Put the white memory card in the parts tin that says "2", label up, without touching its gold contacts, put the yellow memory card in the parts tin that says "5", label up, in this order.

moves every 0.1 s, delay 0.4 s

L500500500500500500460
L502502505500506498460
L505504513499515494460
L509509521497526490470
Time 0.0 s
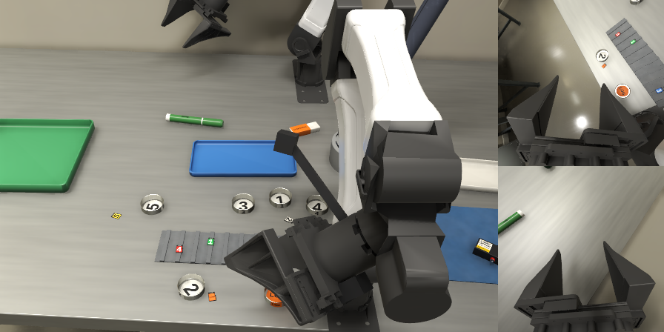C540 R457627509442579480434468568075 L496615346425567504552554566075

L513512527495535487500
L515514526490541486500
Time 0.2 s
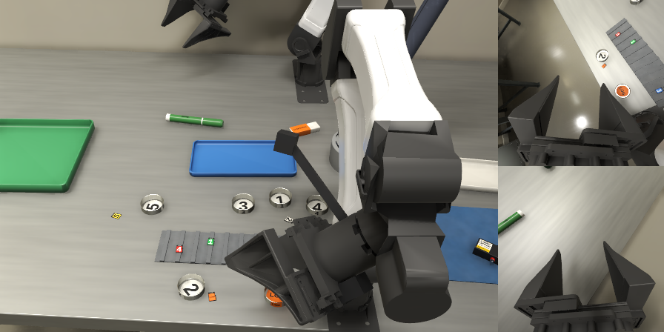C540 R457627509442579480434468568075 L496615346425566504552554566051

L515517523485544487500
L514518520481546489500
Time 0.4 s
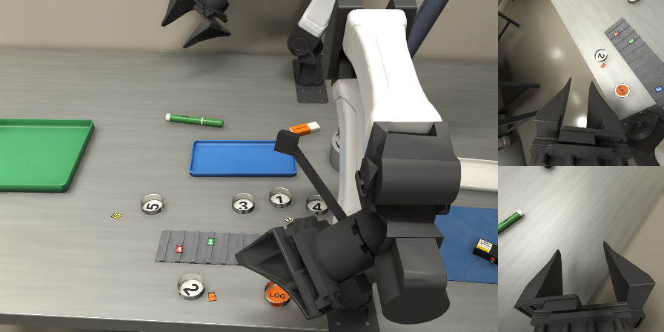C540 R457627509442579480434468568075 L496616348427568511558553562021

L511519516478547491500
L508519512476546494500
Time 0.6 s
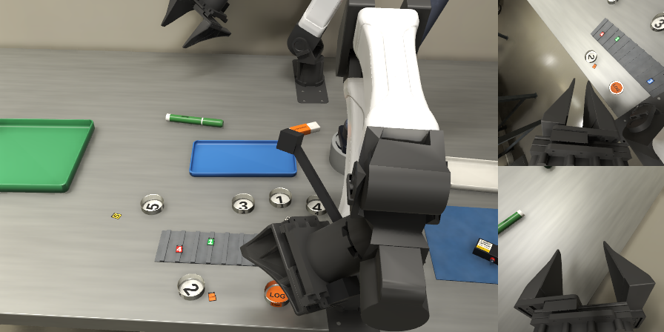C540 R457627509442579480434468568075 L498618352434572522571550548021

L505518510476546496500
L503516511478543497500
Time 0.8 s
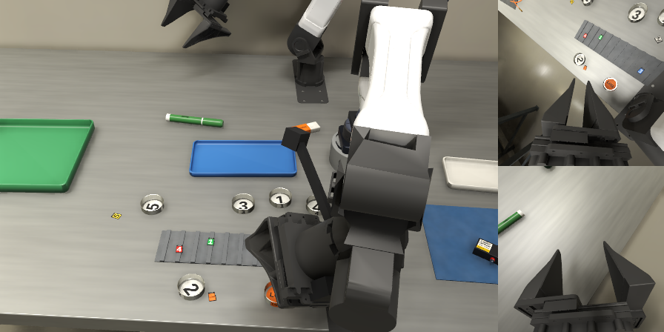C540 R457627509442579480434468568075 L500620357444577532583548528021

L500515514479540498500
L499514516480539499500
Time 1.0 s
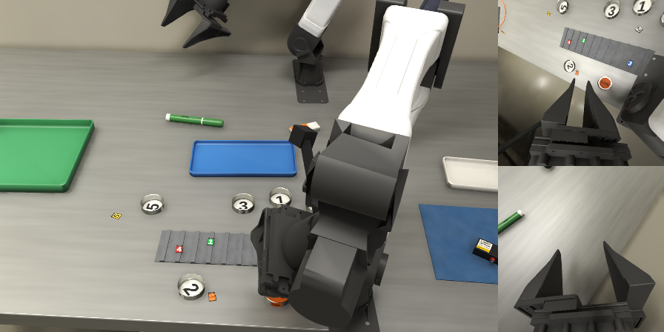C540 R457627509442579480434468568075 L501623362456581538588547503021

L498514517480538501500
L496514518480538503500
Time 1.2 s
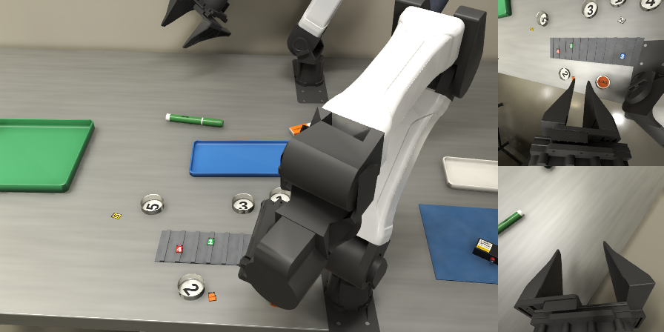C540 R457627509442579480434468568075 L503625365466585540587545478021

L494514520481538505500
L493514522481539508500
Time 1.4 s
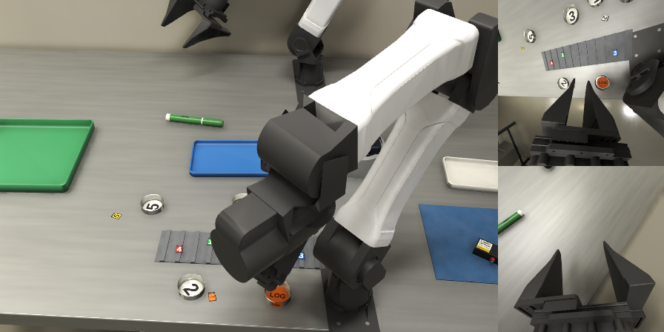C540 R457627509442579480434468568075 L504627369476588540579541455021

L491513525482539510500
L490512526483540512500
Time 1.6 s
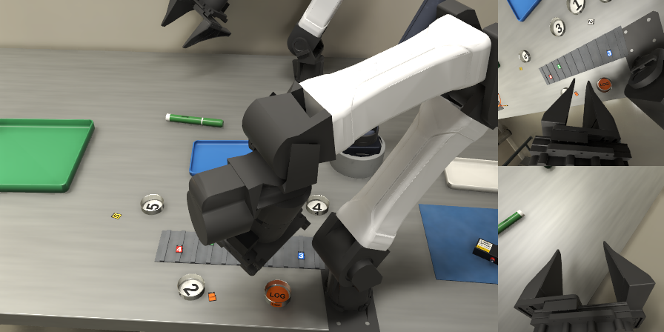C540 R457627509442579480434468568075 L506629373485591538567537436021

L490512527484541514500
L489511528486542516500
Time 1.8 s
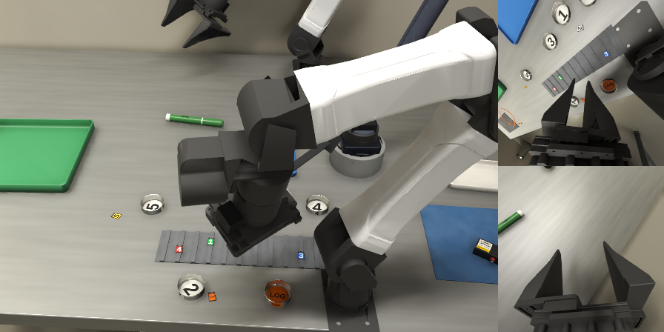C540 R457627509442579480434468568075 L507631378492594534550533420021

L489511530488543518500
L491514529489544518500
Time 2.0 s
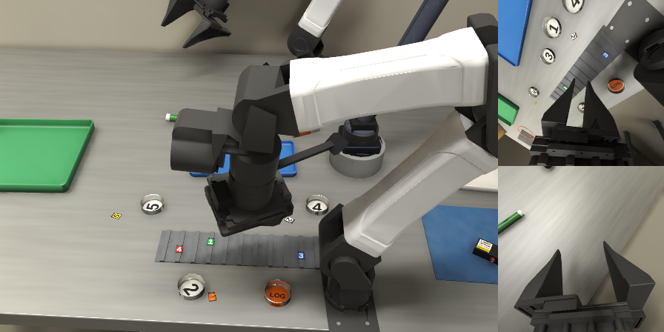C540 R457627509442579480434468568075 L509634382497596528529528408021

L493520526490544517500
L494525525492539516500
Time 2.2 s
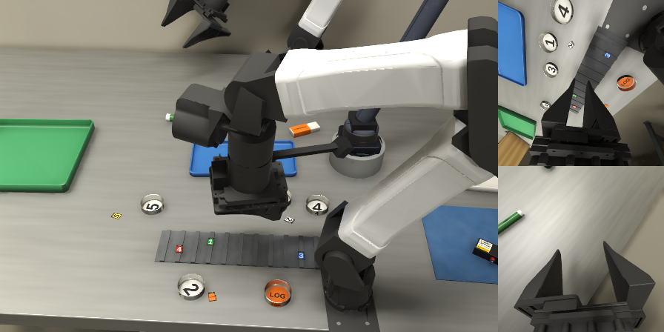C540 R457627509442579480434468568075 L510636386499597523506523403021

L493529527496532515500
L497532522497521510500
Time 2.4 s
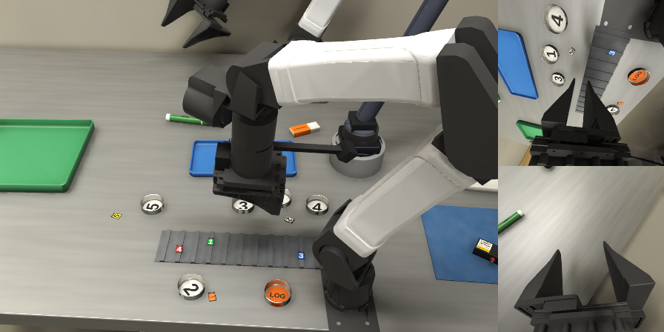C540 R457627509442579480434468568075 L511638391498598518483517403021

L504534511496509504500
L506528503495502501500
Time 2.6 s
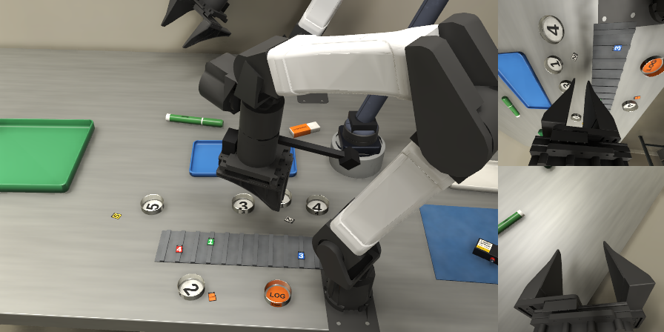C540 R457627509442579480434468568075 L512641394496599514462512408021

L504519500
hold
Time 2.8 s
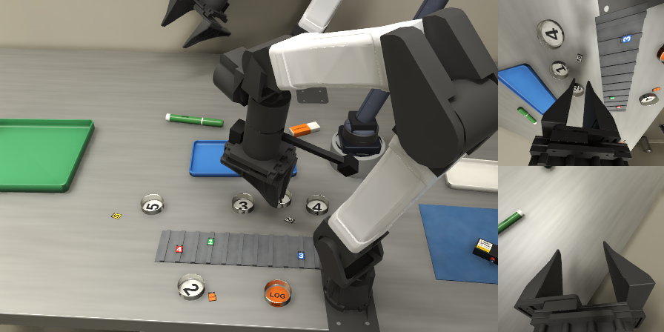C540 R457627509442579480434468568075 L512644398492599514449508414021

hold
L500506499499499500500
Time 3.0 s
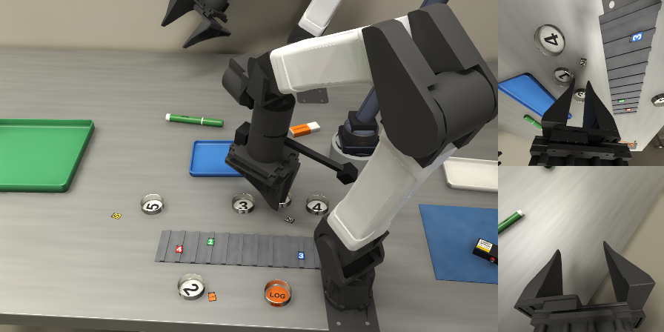C540 R457627509442579480434468568075 L513649399493599512446506416021

L507503494497501494500
L515501489496503489500
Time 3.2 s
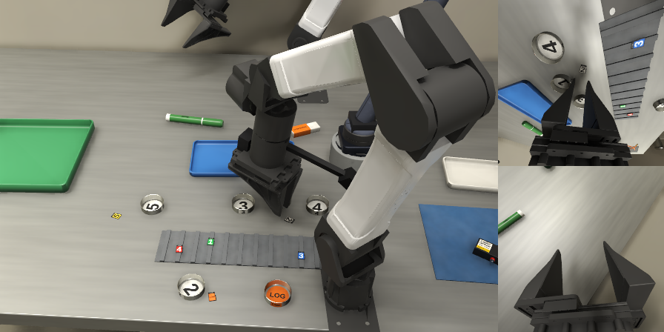C540 R457627509442579480434468568075 L514650399493599511447505416021

L519502486496504489500
L520502486
